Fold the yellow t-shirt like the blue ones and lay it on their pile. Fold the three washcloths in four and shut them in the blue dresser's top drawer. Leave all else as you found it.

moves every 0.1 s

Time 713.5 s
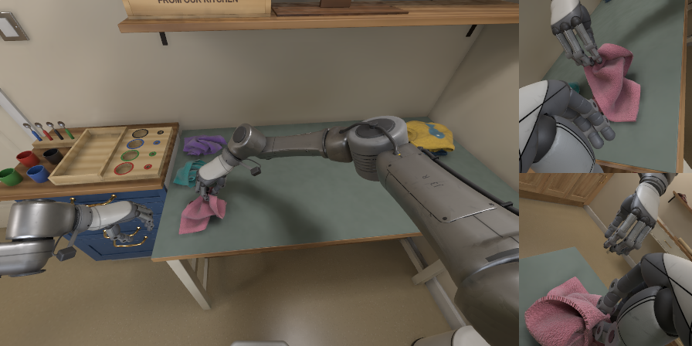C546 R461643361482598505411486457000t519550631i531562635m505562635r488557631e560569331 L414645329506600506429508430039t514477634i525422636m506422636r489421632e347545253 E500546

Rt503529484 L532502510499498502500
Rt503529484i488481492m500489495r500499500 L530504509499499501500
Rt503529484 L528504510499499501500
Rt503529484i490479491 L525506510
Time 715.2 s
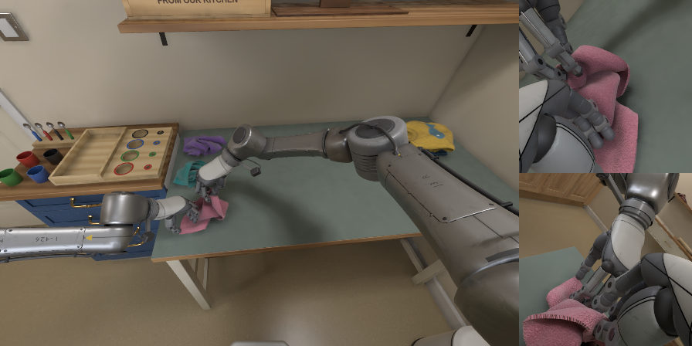C546 R460643361482598505411486457000t519551632i531562636m507562635r488555631e560569331 L439659343502600503432504427039t514477634i525422636m506422636r489421632e357570278 E500546

Rt503529483 L501501499
Rt503529483 L501502499
Rt503529483 L501502499
Rt503530483 L501502499
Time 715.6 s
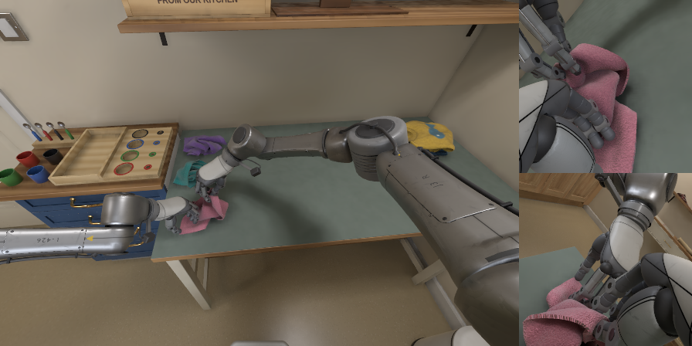C546 R460643361482598505411486457000t519550632i531562636m506562635r488555631e560569331 L439660343502600503432504427039t514477634i525422636m506422636r489421632e357571278 E500546

Rt503530483
Rt503530483 Lm500500499
Rt503530483 Lr500500499
Rt503530483 L500501499t500497500i500502500m500501500r500503500
Rt503530483 Lt501490498i500506499m500503500r500506500
Rt503530483 L500500498t502479495i499512498m500506499
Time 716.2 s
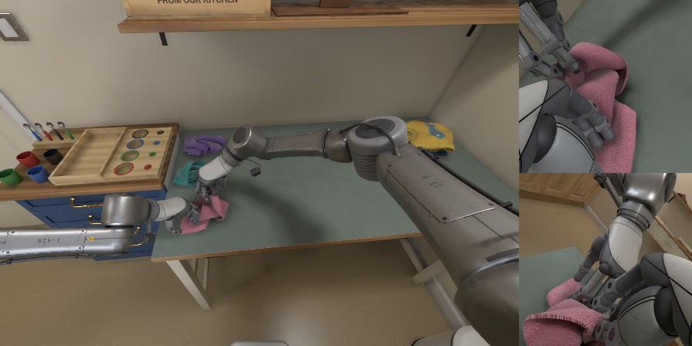C546 R460643361482598505411486457000t519550632i531562636m506562635r488555631e560569331 L439661343502600503432504427035t514475634i525424635m506423635r489424631e357571278 E500546

Rt503530483 Lt503467489i498518495m500511497r500505500
Rt503530483 L500500498t503468487i498519494m500512497r500504500
Rt503530483 L500500498t501482493i499512496r500505500
Rt503530483 L500500498t500487495m500505499r500505500
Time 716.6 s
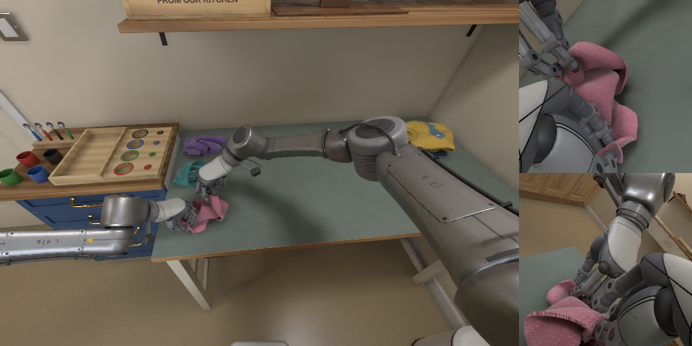C546 R460643361482598505411486457000t519550632i531562636m506562635r488555631e560569331 L439661342502600503432504427002t519452629i524434633m506434633r489430631e357571277 E500546

Rt503530483 L500501498t499491497i500510498m500504500r500505500
Rt503530483 Lt499493498r500504500
Rt503530483 L500501498t499496499i500509498r500503500
Rt503530483 Lt499493497i499510497m500505499r500503500
R501499499t503530483 L499502498t499494498i499509497m500504499
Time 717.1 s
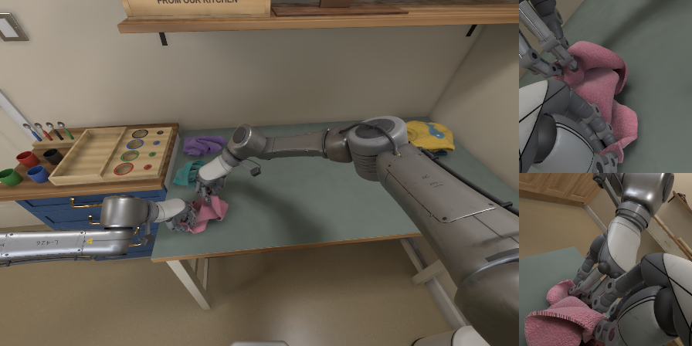C546 R460643361482598505411486457000t519550632i531562636m506562635r488555631e560569331 L439661342503600503432504427002t518453630i525435634m507435634r489436631e356572277 E500546

Rt503530483 L499502497t500486494i498513495m499506498r500502500
Rt503530483 Lt501481491i498516494m499508497
Rt503530483 L499502497t502477489i497519493m499509497
Rt503530483 Lt502476487i497520492m500509496r500501500
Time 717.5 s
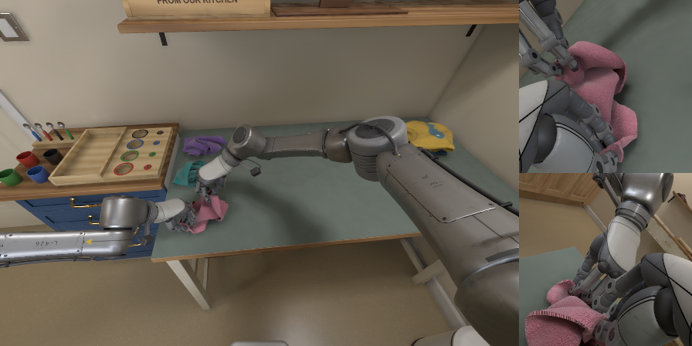C546 R460643361482598505411486457000t519550632i531562636m506562635r488555631e560569331 L438661342503600503432504427001t518452630i524435635m506436634r489438631e356572276 E500546

Rt503530483 L498502497t502476487m500510496
Rt503530483 Lt502475487i498522491m500510496r500502500
Rt503530483 Lt502475487
Rt503530483 Lt502475487m500511496
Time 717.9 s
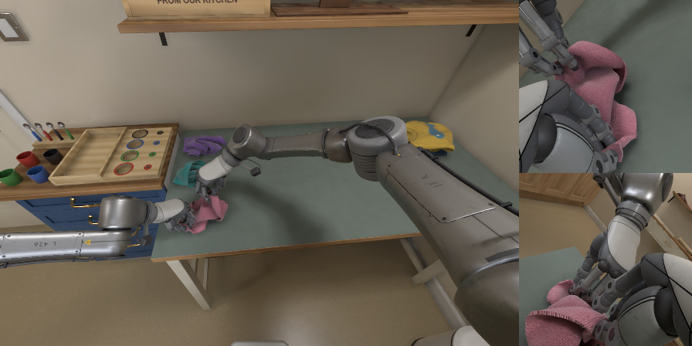C546 R460643361482598505411486457000t519550632i531562636m506562635r488555631e560569331 L438661342503600503432504427000t519451630i525435635m506436634r489440632e356571276 E500546

Rt503530483 Lt502475487r500501500
Rt503530483 Lt502475486
Rt503530483 L500503498499500501500t503474486i497523491r500501500
Rt503530483 Lt503474486
Rt503530483 Lt503474486m499512495r500501500
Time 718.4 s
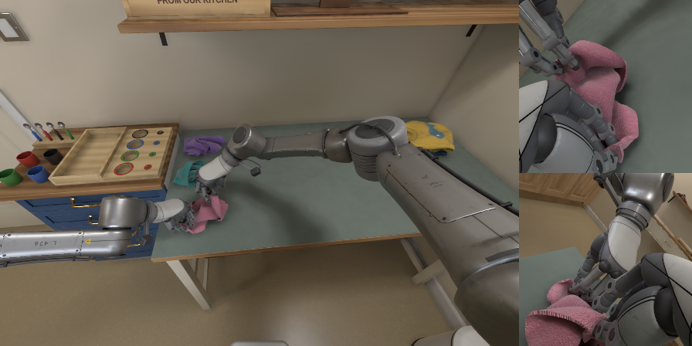C546 R460643361482598505411486457000t519550632i531562636m506562635r488555631e560569331 L438661342502600503432504427000t518452631i527437635m507436635r489441632e356571276 E500546

Rt503530483 L500503497t503473486r500502500
Rt503530483 Lt503473486
R501498499t503530483 L500502497t503473486m499513495
R506492500501501500500t503530483 L502492498501504500500t503473485i494522490
R513484501501503501500t503530483 L504478500503508500500t503473485
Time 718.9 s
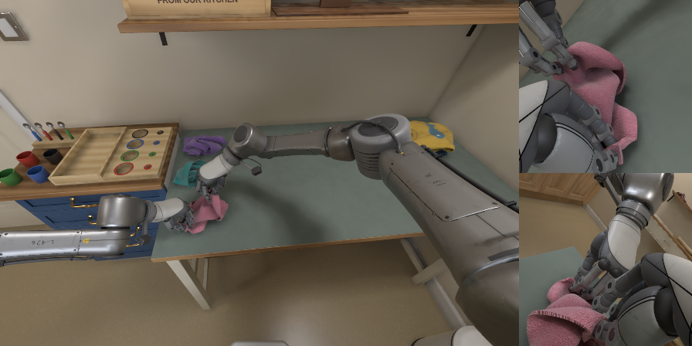C546 R462641362482598506410486458000t519550632i531562636m506562636r488555631e561568331 L438659341503600504429505429000t518452631i521435635m505439635r489443632e356570276 E500546

R517479501501503501500t503530483 L507468502504511500500t503472485i497524490r500501500
R519477500501503501500t503530483 L508466502504512500500t503472485
R519477500502503501500t503530483 L509466502504512499500t503472485
R519477501502503501500t503530483 L509467503503511499500t503472484
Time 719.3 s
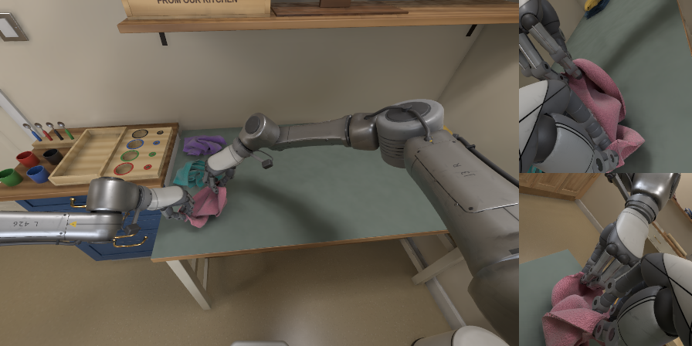C546 R469632362481598509409485462000t519550632i531562636m506562636r488555631e571561332 L441645343505599510418509443000t518452631i517436635m505440635r489443632e355558279 E500546

R519477500t503530483 L510468504503511500500t503472484m501510495
R520476500501502501500t503530483 L512468504503511500500t503472485
R521476500502502501500t503530483 L512468505503511500500t503472485
R521475500502502500500t503530483 L513468505503511500500t503472485
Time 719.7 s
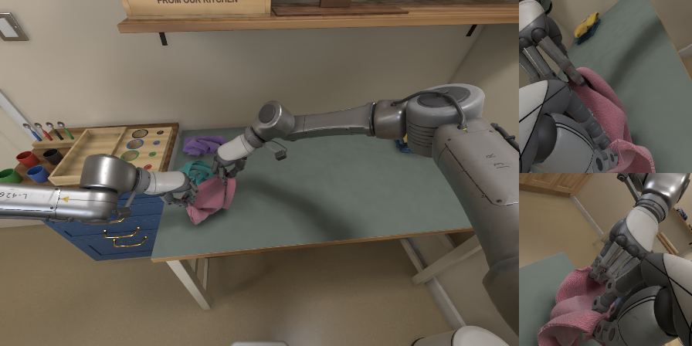C546 R477622363480597512408485464000t519550632i531562636m506562636r488555631e581553330 L446632346507599514410512458000t518451631i517436636m505440635r489443632e357544283 E500546

R521475500502502500500t503530483 L515468505503510501500t503472485r500501500
R522475500502502501500t503530483 L515469506503510501500t503472484
R523476500502502501500t503530483 L516470506503511500500t503472484
R523475501502502501500t503530483 L517470507503511500500t503472484
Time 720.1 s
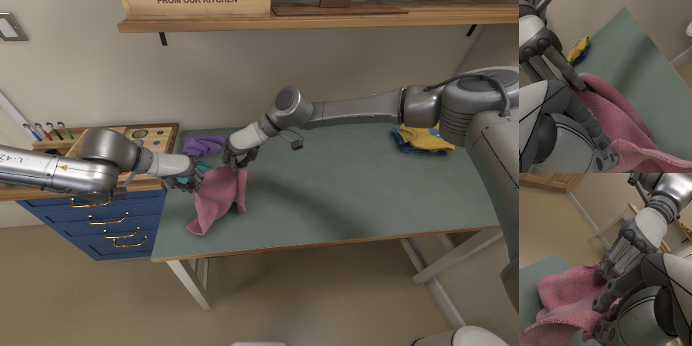C546 R486611364479596516407486467000t519550632i531562636m506562636r488555631e591545328 L452619349509598517405514473000t519451631i517435636m505440635r489444632e363527289 E500546

R523476501t503530483 L518471507503511500500t503472484
R524477500501502500500t503530483 L518472508504511501500t503472484i504525489e545442523
R525478500502502500500t503530483 L518472509504511501500t503472484e547447520
R525479501502502501500t503530483 L517473509503510501500t503472484e542459516
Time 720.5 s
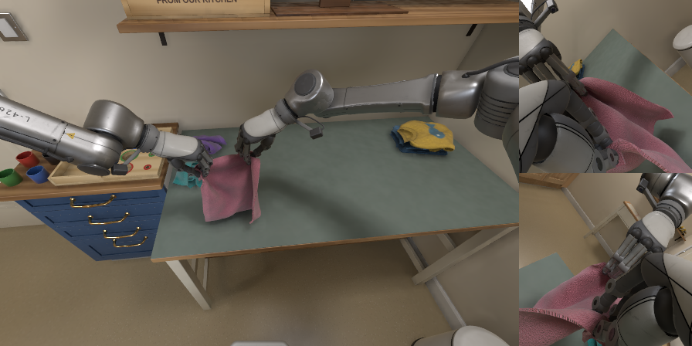C546 R496602364479596519406486469000t519550632i531562636m506562636r488555631e600538323 L459607353512597521402515489000t519451631i519435636m506440635r489444632e379505296 E500546

R526480501501503501500t503530483 L517474510503510501500t503472484e531475512
R526481501501503500500t503530483 L518476511503509500500t503472484i502526489e523486510
R526481502502503500500t503530483 L518478512503509500500t503472484e521490511
R527481503502503500500t503530483 L519478513503510500500t503472484e523491512
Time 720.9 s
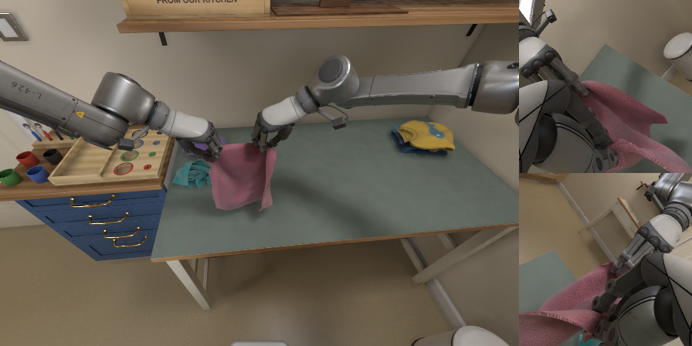C546 R507594366479595523405486473000t519550632i531562636m506562636r488555631e609534317 L467597359514596523401514504000t519451631i519435636m506440635r489444632e389496300 E500546

R529481503501503500500t503530483 L521478515503510500500t503472484e522494513
R529482503501503500500t503530483 L522479516503509499500t503472484e518499513
R530483503501503500500t503530483 L522480517503509499500t503472484e516504514
R529485503501503500500t503530483 L520481517503509499500t503472484e514507515
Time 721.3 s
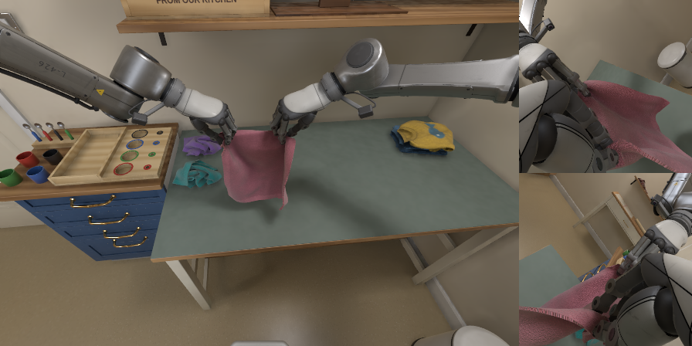C546 R520586368480595525404486477000t519550632i531561636m506562636r488555631e617530310 L476588366518595525403514518000t519451631i519435636m506439635r489444632e397494304 E500546

R520489502501502500500t503530483 L513487512502506500500t503472484e510507511
Rt503530483 L505494504t503472484m500511494e504505506
Rt503530483 Lt503472484e501504503
Rt503530483 L498499499t503472484
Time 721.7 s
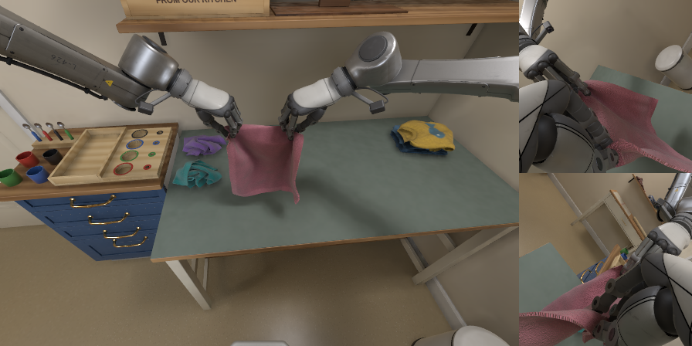C546 R523584368480594526403486478000t519550632i531561636m506563636r488555631e620529307 L478586368519595525403513522000t519451631i519435636m506439635r489443632e399495306 E500546

Rt503530483 Lt503472484
Rt503530483 Lt503472484
Rt503530483 Lt503472484
Rt503530483 L499499499t503472484
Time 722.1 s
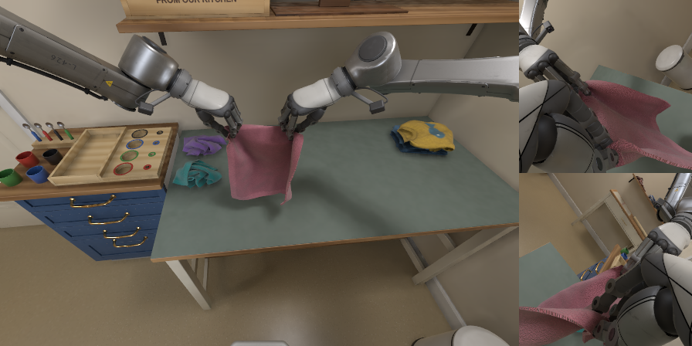C546 R523585368480595526403486478000t519550632i531561636m506563636r488555631e620529307 L478586368519595525403514522000t519451631i519435636m506439635r489443632e399495306 E500546

R500499498t503530483 Lt503472484
Rt503530483 Lt503472484
Rt503530483 L499499499t503472484
Rt503530483 Lt503472484
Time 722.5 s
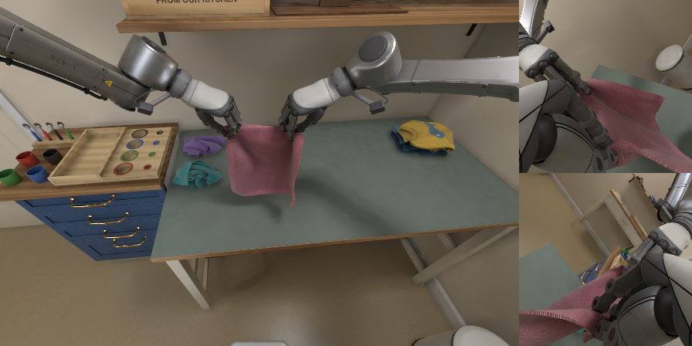C546 R523585368480595526403486478000t519550632i531561636m506563636r488555632e621529307 L478586369519595525403514522000t519451631i519435636m506439635r489443632e399495306 E500546

Rt503530483 Lt503472484
Rt503530483 Lt503472484
Rt503530483 Lt503472484
Rt503530483 Lt503472484
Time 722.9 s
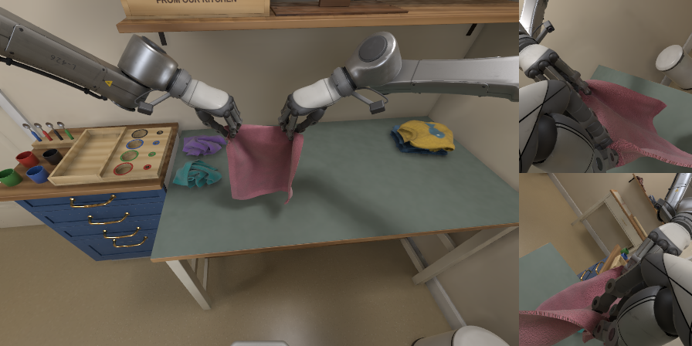C546 R523585368480595526403486478000t519550632i531561636m506563636r488555632e621529307 L478586369519595525403514522000t519451631i519435636m506439635r489443632e399495306 E500546

Rt503530483 Lt503472484
Rt503530483 Lt503472484
R500499499t503530483 Lt503472484
Rt503530483 Lt503472484
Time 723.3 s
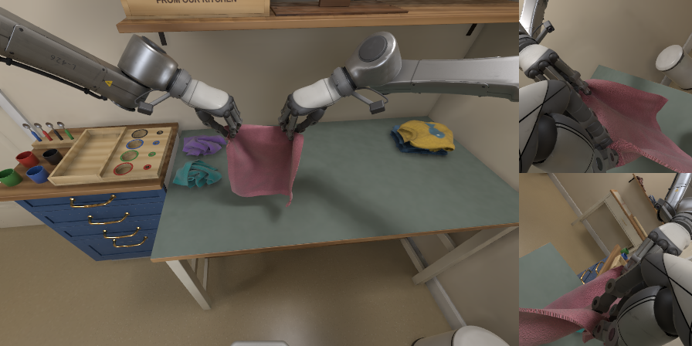C546 R523585368480595526403486478000t519550632i531561636m506563636r488555632e620529307 L478586369519595525403514522000t519451631i519435636m506439635r489443632e399495306 E500546

Rt503530483 Lt503472484
Rt503530483 Lt503472484
Rt503530483 Lt503472484
Rt503530483 Lt503472484
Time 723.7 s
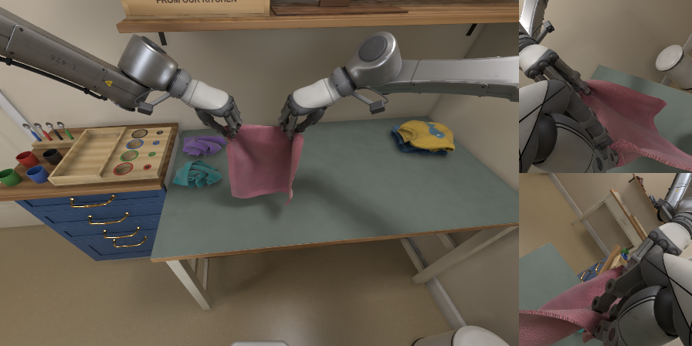C546 R523585368480595526403486478000t519550632i531561636m506563636r488555632e620529307 L478586369519595525403514522000t519451631i519435636m506439635r489443632e399495306 E500546

Rt503530483 Lt503472484
Rt503530483 Lt503472484
Rt503530483 Lt503472484
Rt503530483 Lt503472484
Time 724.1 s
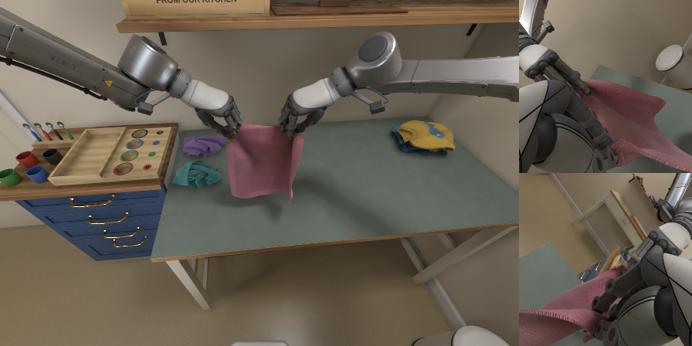C546 R523585368480595526403486478000t519550632i531561636m506563636r488555632e620529307 L478586369519595525403514522000t519451631i519435636m506439635r489443632e399495306 E500546

Rt503530483 Lt503472484
Rt503530483 Lt503472484
Rt503530483 Lt503472484
Rt503530483 Lt503472484
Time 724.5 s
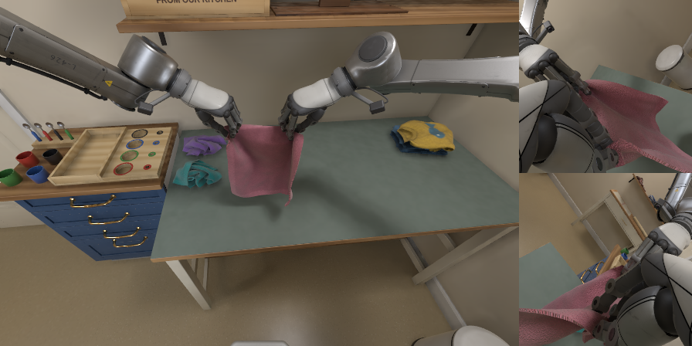C546 R523585368480595526403486478000t519550632i531561636m506563636r488555632e620529307 L478586369519595525403514522000t519451631i519435636m506439635r489443632e399495306 E500546

Rt503530483 Lt503472484
Rt503530483 Lt503472484
Rt503530483 Lt503472484
Rt503530483 Lt503472484
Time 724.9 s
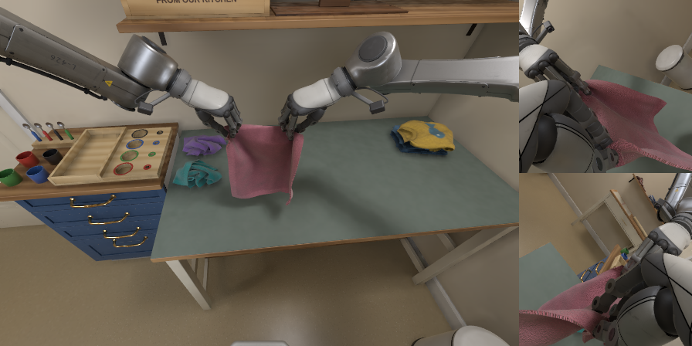C546 R523585368480595526403486478000t519550632i531561636m506563636r488555632e620529307 L478586369519595525403514522000t519451631i519435636m506439635r489443632e399495306 E500546

Rt503530483 Lt503472484
Rt503530483 Lt503472484
Rt503530483 Lt503472484
Rt503530483 Lt503472484
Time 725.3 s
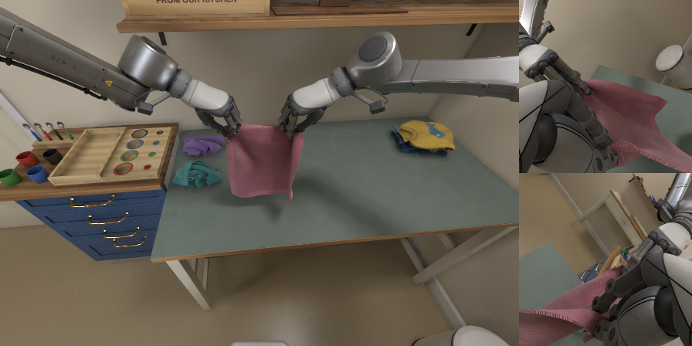C546 R523585368480595526403486478000t519550632i531561636m506563636r488555632e620529307 L478586369519595525403514522000t519451631i519435636m506439635r489443632e399495306 E500546

Rt503530483 Lt503472484
Rt503530483 Lt503472484
Rt503530483 Lt503472484
Rt503530483 Lt503472484
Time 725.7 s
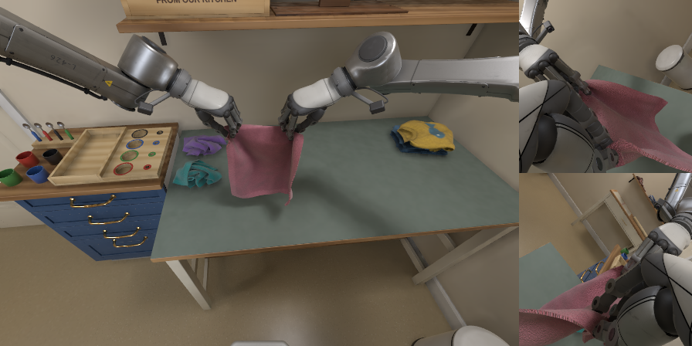C546 R523585368480595526403486478000t519550632i531561636m506563636r488555632e620529307 L478586369519595525403514522000t519451631i519435636m506439635r489443632e399495306 E500546

Rt503530483 Lt503472484
Rt503530483 Lt503472484
Rt503530483 Lt503472484
Rt503530483 Lt503472484
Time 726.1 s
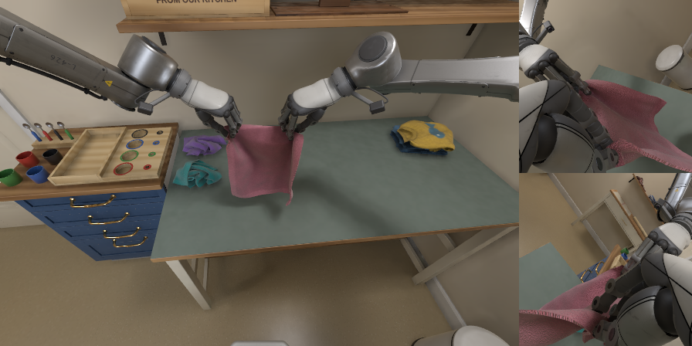C546 R523585368480595526403486478000t519550632i531561636m506563636r488555632e620529307 L478586369519595525403514522000t519451631i519435636m506439635r489443632e399495306 E500546

Rt503530483 Lt503472484
Rt503530483 Lt503472484
Rt503530483 Lt503472484
Rt503530483 Lt503472484
Rt503530483 Lt503472484
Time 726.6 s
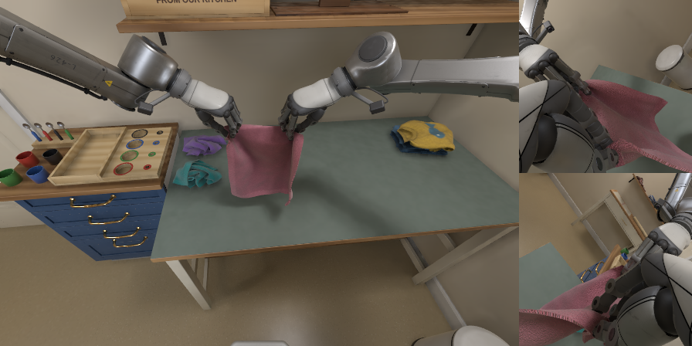C546 R523585368480595526403486478000t519550632i531561636m506563636r488555632e620529307 L478586369519595525403514522000t519451631i519435636m506439635r489443632e399495306 E500546

R500500500502498498500t503530483 L500500501502502501500t503472484
R500501503504495496500t503530483 L500500503504504502500t503472484
R500502505505492495500t503530483 L500501504505505503500t503472484e504505506
R499502505505491495500t503530483 L500502504506506504500t503472484e503506506
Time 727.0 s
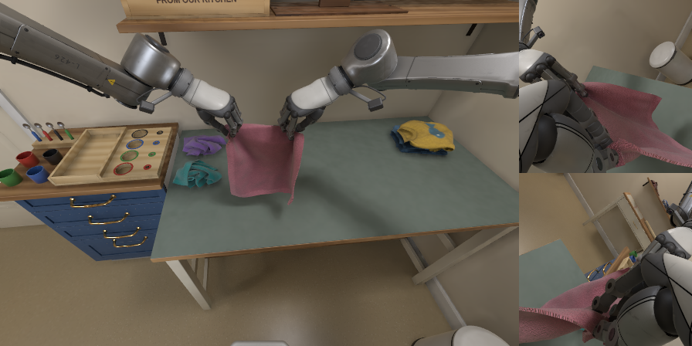C546 R524586370483594529405492469000t519550632i531562636m506562636r488555631e618528309 L478586370517594530404509528000t519451631i519435636m506439635r489444632e399495307 E500546

R499501505506492495500t503530483 L499502504506506504500t503472484e504505506
R499501504506492495500t503530483 L500500504505506504500t503472484e504505506
R500501504506492494500t503530483 L500500504505506504500t503472484
R500502504505491494500t503530483 L500501504506506503500t503472484
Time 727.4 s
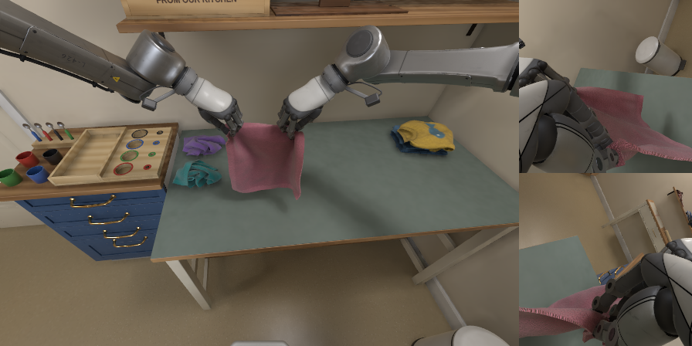C546 R524587373486592535409503458000t519550632i531562636m506562636r488555631e615528312 L478587373515592536407501537000t519451631i519435636m506440635r489444632e400497308 E500546

R499502505505491495500t503530483 L500501504506506503500t503472484e503506506
R499502505505492495500t503530483 L499501505505506504500t503472484e503507506
R500501505506492494500t503530483 L499502505505506504500t503472484e504506506
R500501504506492494500t503530483 L500502504506506504500t503472484e504505506
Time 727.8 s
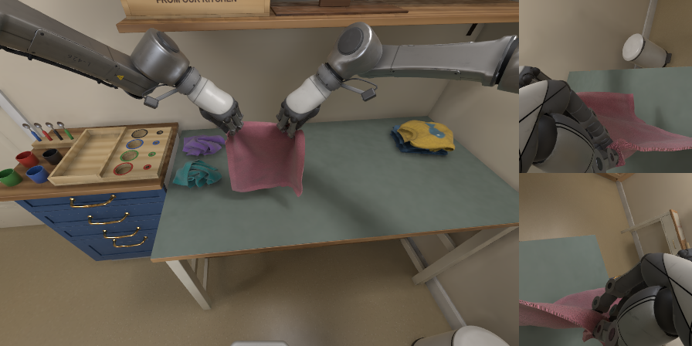C546 R524588376488590541416513447000t519550632i531562636m506562636r488555631e611527314 L478588376514590542411493545000t519451631i519435636m506440635r489444632e401498310 E500546

R500501504506492495500t503530483 L501501504506506504500t503472484e504505506
R500502504505492495500t503530483 L500501504506506504500t503472484e504506506
R500503504505491494500t503530483 L499501505505505503500t503472484e504506505
R500502505506491494500t503530483 L500501505505505503500t503472484e503506505
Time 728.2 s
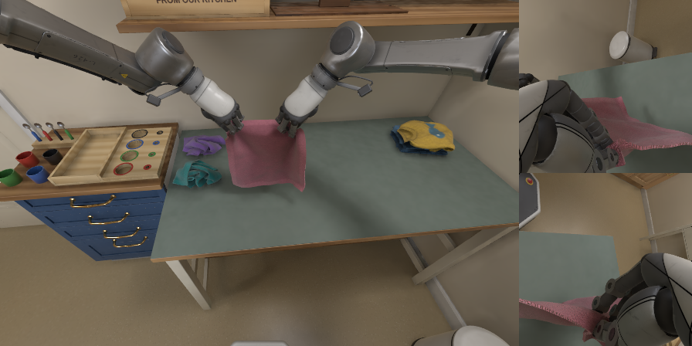C546 R524589378490588546425524438000t519550632i531562636m506562636r488555631e608526316 L478589379513587548415484551000t519451631i519435636m506440635r489444632e402499311 E500546

R499501505506492495500t503530483 L500501504506506504500t503472484e503507506
R499501504505492495500t503530483 L500501504506506504500t503472484e503506506
R500501502504494496500t503530483 L499501502504504503500t503472484e503505505
Rt503530483 Lt503472484
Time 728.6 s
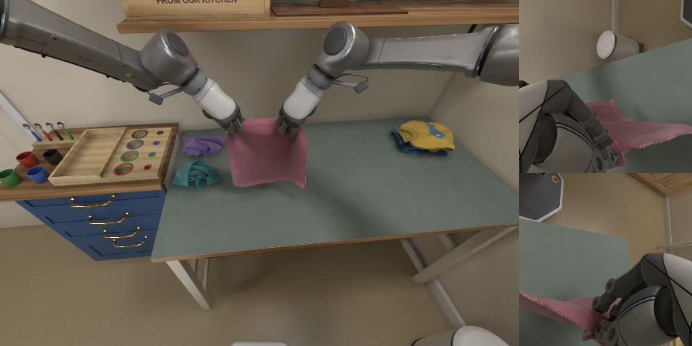C546 R524590380490585551433532433000t519550632i531562636m506562636r488555631e605525317 L478590381512584553420477555000t519450631i519435636m506440635r489444632e403501312 E500546

Rt503530483 L500499499t503472484
Rt503530483 Lt503472484
Rt503530483 Lt503472484
Rt503530483 Lt503472484
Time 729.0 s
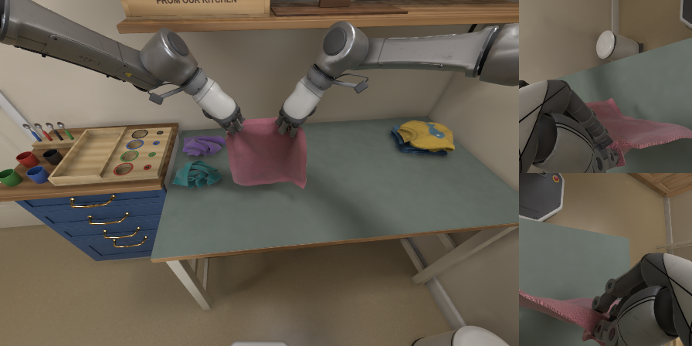C546 R524590380490585551433532433000t519550632i531562636m506562636r488555631e605525317 L478590381512584553420477555000t519450631i519435636m506440635r489444632e403501312 E500546

Rt503530483 Lt503472484
Rt503530483 Lt503472484
Rt503530483 Lt503472484
Rt503530483 Lt503472484
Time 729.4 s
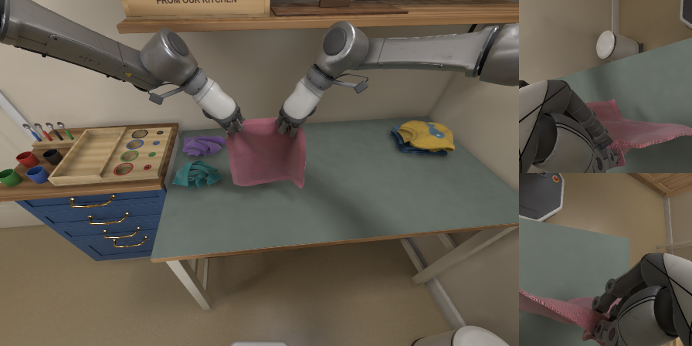C546 R524590380490585551433532434000t519550632i531562636m506562636r488555631e605525317 L478590381512584553420477555000t519450631i519435636m506440635r489444632e403501312 E500546

Rt503530483 Lt503472484
Rt503530483 Lt503472484
Rt503530483 Lt503472484
Rt503530483 Lt503472484
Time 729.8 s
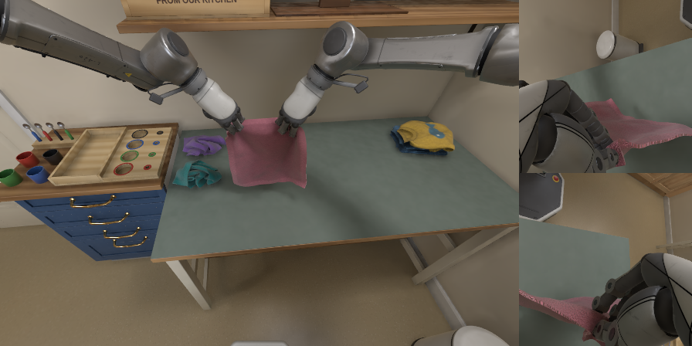C546 R524590380490585551433532434000t519550632i531562636m506562636r488555631e605525317 L478590381512584553420477555000t519450631i519435636m506440635r489444632e403501312 E500546

Rt503530483 Lt503472484
Rt503530483 Lt503472484
Rt503530483 Lt503472484
Rt503530483 Lt503472484
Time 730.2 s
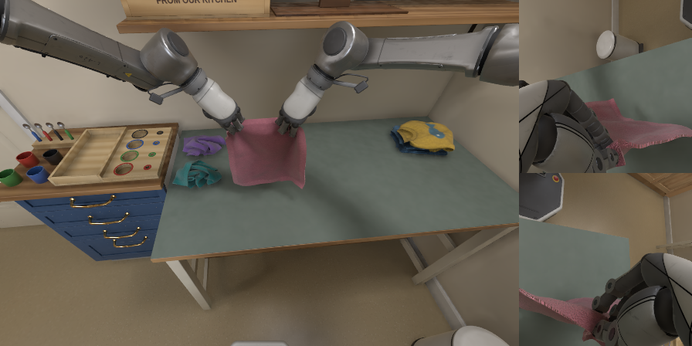C546 R524590380490585551433532434000t519550632i531562636m506562636r488555631e605525317 L478590381512584553420477555000t519450631i519435636m506440635r489444632e403501312 E500546

Rt503530483 Lt503472484
Rt503530483 Lt503472484
Rt503530483 Lt503472484
Rt503530483 Lt503472484
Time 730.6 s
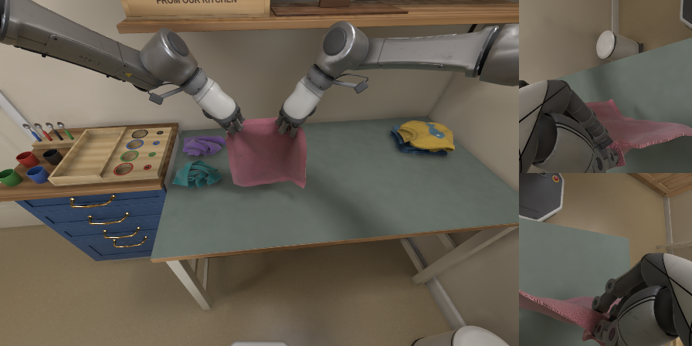C546 R524590380490585551433532434000t519550632i531562636m506562636r488555631e605525317 L478590381512584553420477555000t519450631i519435636m506440635r489444632e403501312 E500546

Rt503530483 Lt503472484
Rt503530483 Lt503472484
Rt503530483 Lt503472484
Rt503530483 Lt503472484
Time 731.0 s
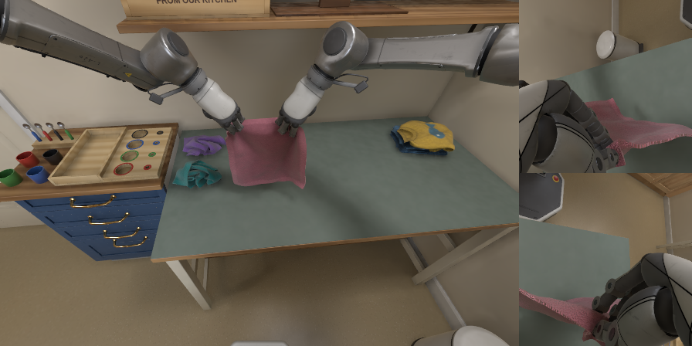C546 R524590380490585551433532434000t519550632i531562636m506562636r488555631e605525317 L478590381512584553420477555000t519450631i519435636m506440635r489444632e403501312 E500546

Rt503530483 Lt503472484
Rt503530483 Lt503472484
Rt503530483 Lt503472484
Rt503530483 Lt503472484
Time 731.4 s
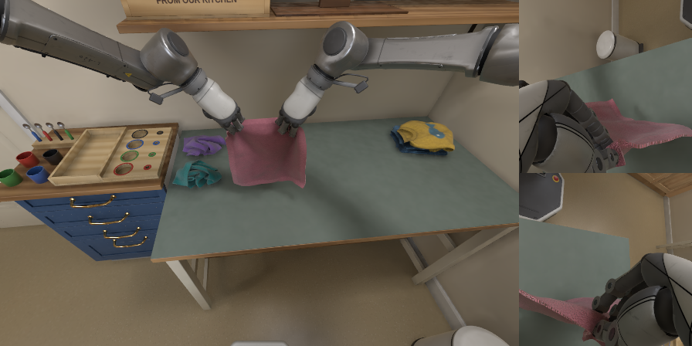C546 R524590380490585551433532434000t519550632i531562636m506562636r488555631e605525317 L478590381512584553420477555000t519450631i519435636m506440635r489444632e403501312 E500546

Rt503530483 Lt503472484
Rt503530483 Lt503472484
Rt503530483 Lt503472484
Rt503530483 Lt503472484
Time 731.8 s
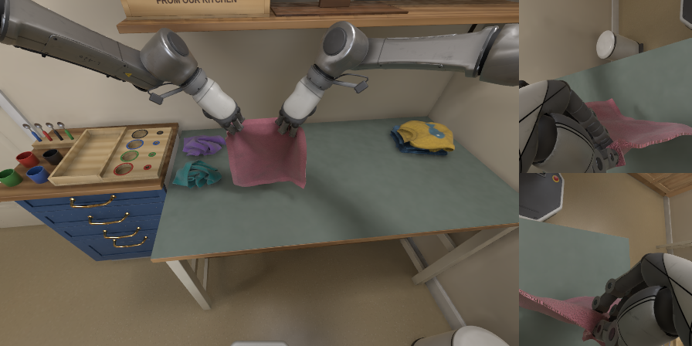C546 R524590380490585551433532434000t519550632i531562636m506562636r488555631e605525317 L478590381512584553420477555000t519450631i519435636m506440635r489444632e403501312 E500546

Rt503530483 Lt503472484
Rt503530483 Lt503472484
Rt503530483 Lt503472484
Rt503530483 Lt503472484
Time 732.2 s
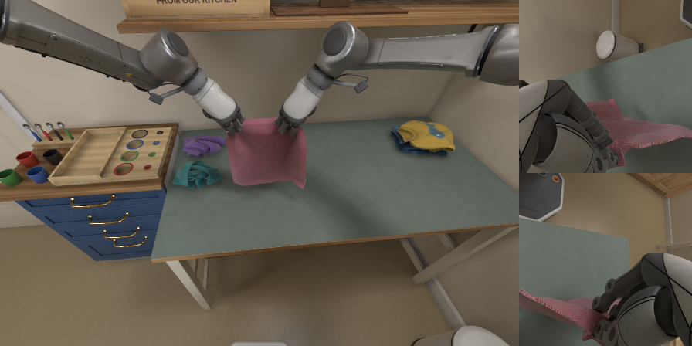C546 R524590380490585551433532434000t519550632i531562636m506562636r488555631e605525317 L478590381512584553420477555000t519450631i519435636m506440635r489444632e403501312 E500546

R500500500t503530483 L500499499t503472484
R500506504t503530483 L500502504t503472484
R500514509500499500500t503530483 L500506509t503472484e501518510
R500518510t503530483 L500509510t503472484
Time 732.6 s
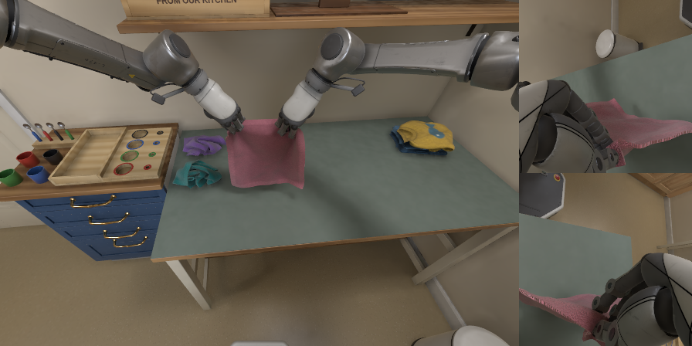C546 R524594384490585551433532433000t519550632i531562636m506562636r488555631e604527319 L478592384512584553420477555000t519450631i519435636m506440635r489444632e403504314 E500546

R500517508t503530483 L500510508t503472484
R500514503t503530483 L501509504t503472484
R500513500t503530483 L501508500t503472484
R500512496t503530483 L500508495t503472484
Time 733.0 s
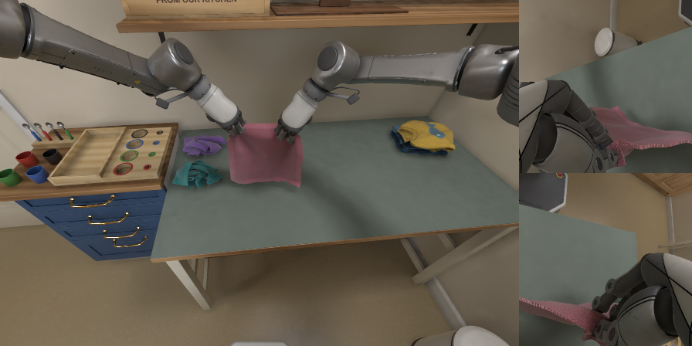C546 R524600385490585551433532433000t519550632i531562636m506562636r488555631e603531320 L478595385512584553420477555000t519450631i519435636m506440635r489444632e403508316 E500546

R500512492t503530483 L500510492t503472484
R500511487t503530483 L499511488t503472484
R501511483t503530483 L499511483t503472484
R500510481t503530483 L500510480500501500500t503472484
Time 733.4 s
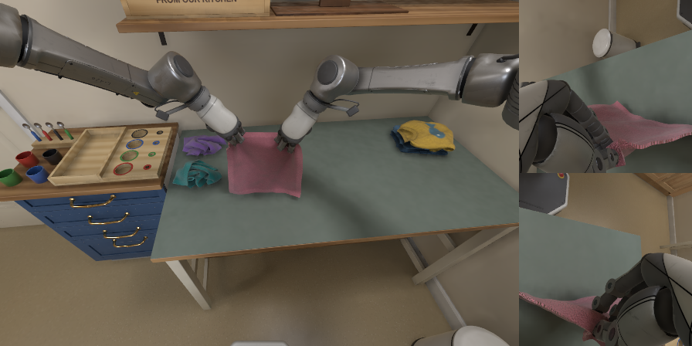C546 R524606380490585551433532433000t519550632i531562636m506562636r488555631e605533319 L478601380512584553420477555000t519450631i519435636m506440635r489444632e401509316 E500546

R500510480t503530483 L501510480t503472484
R500510482t503530483 L500510482t503472484
R500510483499500500500t503530483 L499511484499500500500t503472484
R500511484t503530483 L500511485t503472484
